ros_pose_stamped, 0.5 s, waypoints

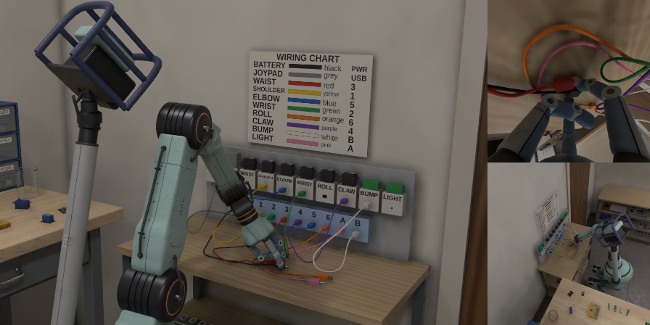R 429 -70 10, 21 -48 -85, 35 -78 52, 31, tips 0 28 102, 18 11 147, -18 11 147. Base. Camera -942 -800 652, 83 51 -22, 53 -85 1
pose: {position: {x: 0.4287, y: -0.0699, z: 0.0096}, orientation: {x: 0.941, y: 0.201, z: 0.056, w: 0.265}}
gripper: {position: 0.0309}
thumb: {thumb_x: 0.0000, thumb_y: 0.0279, thumb_z: 0.1021}
index: {index_x: 0.0182, index_y: 0.0108, index_z: 0.1467}
middle: {middle_x: -0.0183, middle_y: 0.0108, middle_z: 0.1468}
base: {forward: 0.0000, left: 0.0000, turn_left: 0.000}

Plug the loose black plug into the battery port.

pose: {position: {x: 0.4273, y: -0.0674, z: 0.0096}, orientation: {x: 0.942, y: 0.201, z: 0.055, w: 0.264}}
index: {index_x: 0.0180, index_y: 0.0101, index_z: 0.1466}
middle: {middle_x: -0.0185, middle_y: 0.0110, middle_z: 0.1468}
base: {forward: 0.0001, left: 0.0000, turn_left: 0.000}
